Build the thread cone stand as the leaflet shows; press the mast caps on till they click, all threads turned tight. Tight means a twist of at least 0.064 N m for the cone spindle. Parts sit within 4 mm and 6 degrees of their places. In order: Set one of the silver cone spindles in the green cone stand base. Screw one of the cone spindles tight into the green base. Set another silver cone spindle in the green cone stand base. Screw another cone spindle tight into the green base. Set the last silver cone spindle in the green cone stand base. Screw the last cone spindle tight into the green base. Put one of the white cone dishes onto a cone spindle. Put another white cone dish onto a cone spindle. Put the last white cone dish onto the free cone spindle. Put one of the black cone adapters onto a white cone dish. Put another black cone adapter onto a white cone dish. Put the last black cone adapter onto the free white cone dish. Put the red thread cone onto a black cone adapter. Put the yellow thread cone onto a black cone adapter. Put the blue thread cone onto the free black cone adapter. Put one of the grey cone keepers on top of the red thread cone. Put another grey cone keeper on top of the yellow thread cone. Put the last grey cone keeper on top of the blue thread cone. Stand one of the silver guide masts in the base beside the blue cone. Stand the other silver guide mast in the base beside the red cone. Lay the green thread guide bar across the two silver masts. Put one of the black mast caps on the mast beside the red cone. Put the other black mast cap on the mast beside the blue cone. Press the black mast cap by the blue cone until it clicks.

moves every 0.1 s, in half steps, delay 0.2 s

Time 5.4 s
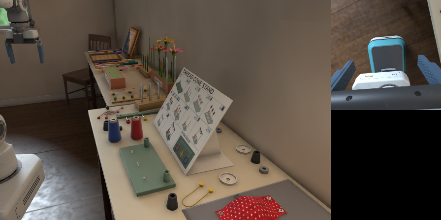C524 R357567519500600500600500504110e358498428

R502502501 B506503452
B507502439
B508502428
B510502416
B512501407
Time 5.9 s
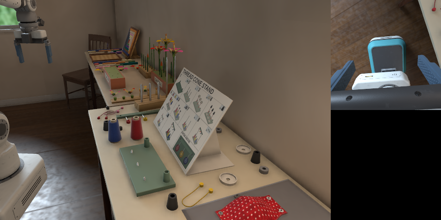C524 R368568522500600500600500495110e359498431

R502500501 B513500396
B514500387
R501498498500502500500 B515499380
B516497378
B516497372
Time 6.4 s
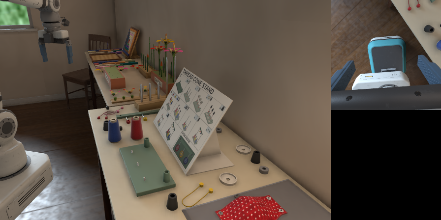C524 R392567523500600500596500473110e364498437

B517496368
R500500498 B518493369
B517494370
B515494375
R496498500 B517489388
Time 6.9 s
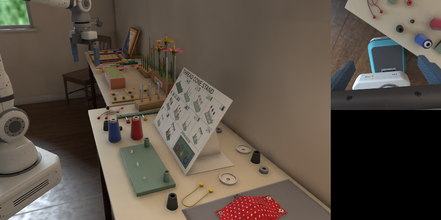C524 R426568516500600500582500443110e371498443

B515491397
B512492404
B515486421
B512488435
R491498505 B508490442
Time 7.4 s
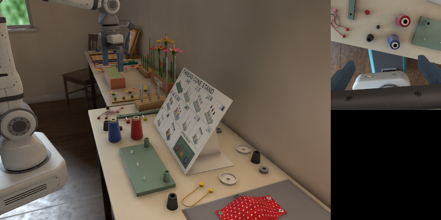C524 R455567496501600500558500419110e380498445

B507486454
B504486459
R495498503500498500500 B502486463
R496498502 B502485472
B500485481
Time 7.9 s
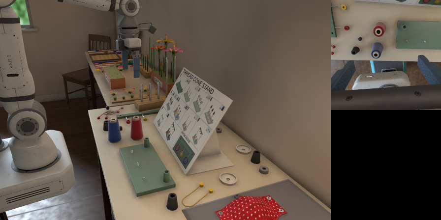C524 R469567484500600500544500410110e385498447

R498500501
R495498503
hold
R501500502
hold
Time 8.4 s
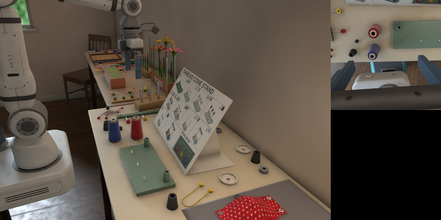C524 R471567482500600500542500409110e386498447

hold
hold
hold
B500500500
E488500
E462500
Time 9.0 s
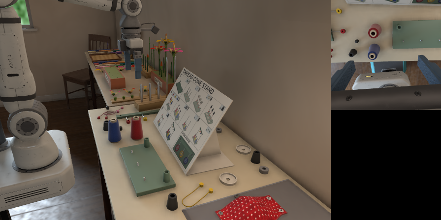C524 R471567481500600500541500409110e386498447

E427500
E396500
E380500
E384500
E408500
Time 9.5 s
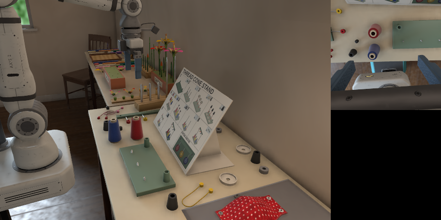C524 R471567481500600500541500409110e386498447

E443500
hold
hold
hold
hold
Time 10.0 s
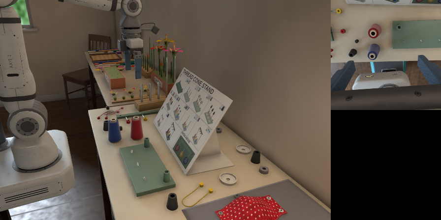C524 R471567481500600500541500409110e386498447

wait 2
R500490511500498500460
R498482527500496500460
R499484559500490500460
R497494591500484500460
R499508615500480500460
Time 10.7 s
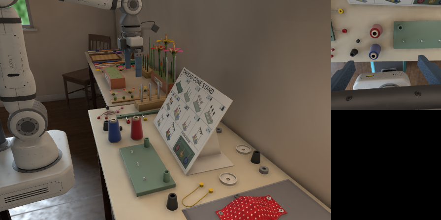C524 R471565487500600500544500410099e387498448

R496516623500476500460
R497522625502472501460
R497528625502468501461
R498534623502466501500
R496538621502466501500
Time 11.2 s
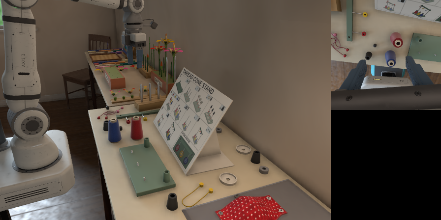C524 R470568514500600499561500421059e400499459

R496540621503466499500
R496544621503466499500
R497550619500466500500
R497556614500468500500
R499566609502472501500
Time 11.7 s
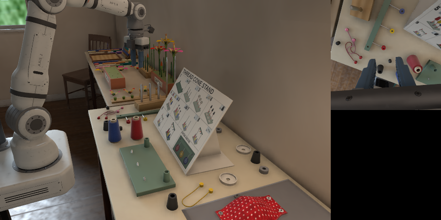C524 R469578545500600500581500442033e411506478

R498572600503474499500
R498578578503478499500
R498576555502484501500
R500558528502490501500
R502538511
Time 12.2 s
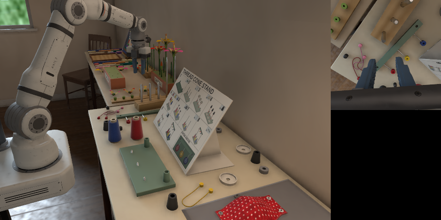C524 R469596569500600499592500462033e418517496

R499518502
R500506500500498500500
R500500500
hold
hold
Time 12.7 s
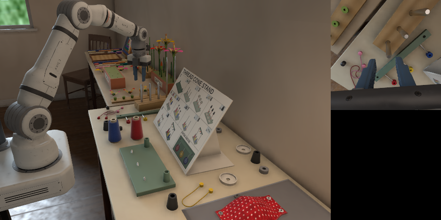C524 R469603572500600500594500466033e419519498

hold
R506510500
R512524502
R510548502
R504564501
R498566499
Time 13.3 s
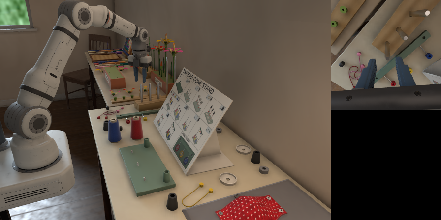C524 R470606572500600500594500466033e421520499

R498556499
R499532497
R501512498
hold
R500498500501500498473
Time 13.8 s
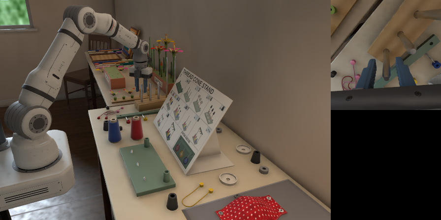C524 R470619572500600500594500466033e423523502

hold
hold
hold
hold
hold
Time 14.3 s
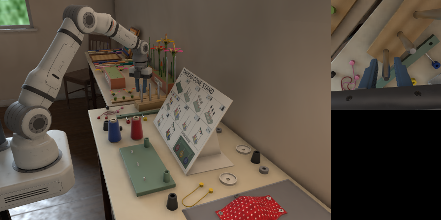C524 R470619572501600500594500466018e422523502

hold
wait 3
R500482500
R499464502
R499442502
R501434496
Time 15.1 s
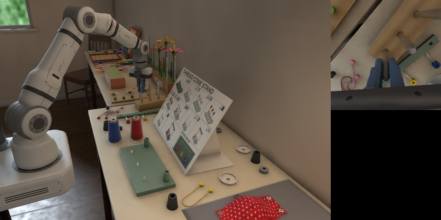C524 R470617572500600500594500466011e422522501

R509432476499496502500
R518436447500490500500
R526448411500484500500
R531456386500480500500
R532468373498476499500
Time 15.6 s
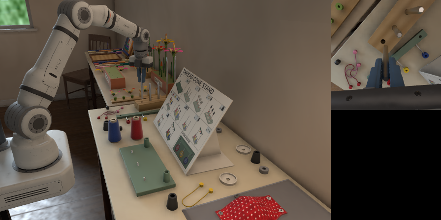C524 R473601565500600500595500470011e419515492

R531474370498472499500
R527480369498470499500
R526484366500468500500
R522488365500466500500
R519490366497464501500
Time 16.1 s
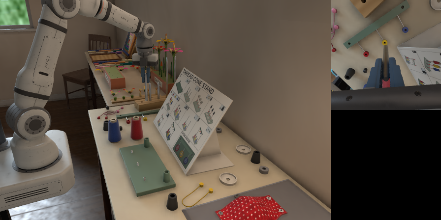C524 R480594533501600501600499493011e414505472

R517492367498464499500
R516494369498464499500
R514496368498464499500
R512498368497464501500
R510500367500464500500
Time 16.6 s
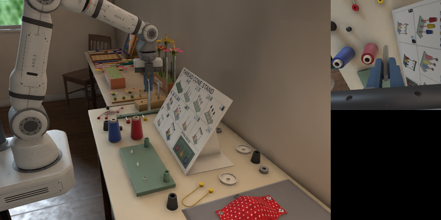C524 R484592499500600501597499524011e407500457

R507502365500464500500
R505504365498466499500
R504506367498466499500
R502510368498468499500
R500512367498470499500
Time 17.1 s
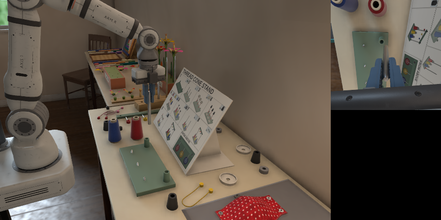C524 R486592466500600501585499552011e401499449

R496516366497472501500
R495522367497474501500
R493528379498478499500
R492532398498484499500
R492532433498490499500
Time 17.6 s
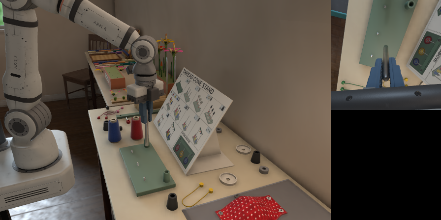C524 R485596433500600501570500571011e402499444

R495530462497494501500
R499518487
R500506496500498500500
hold
hold
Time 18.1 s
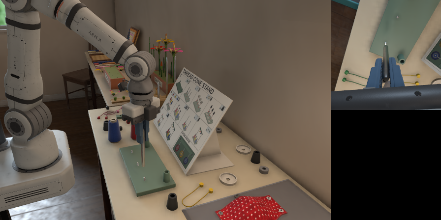C524 R484603420499600500565500576011e405500441

R503510499
R503522499
R503532497
R501536496
R501534496
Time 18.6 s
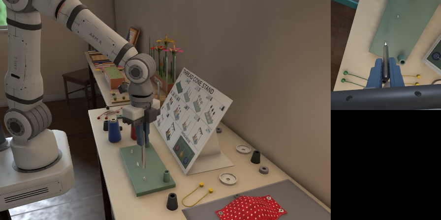C524 R484606420500600501564500576011e408500441

R501528498
R502518501
R500514500
R500512500
R500510500
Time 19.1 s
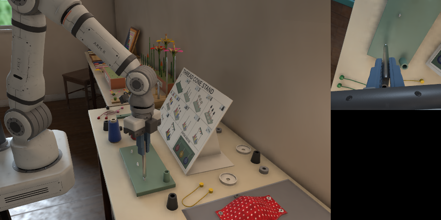C524 R484613419500600500564500576011e411501440

R500508500
R500506500
hold
hold
hold
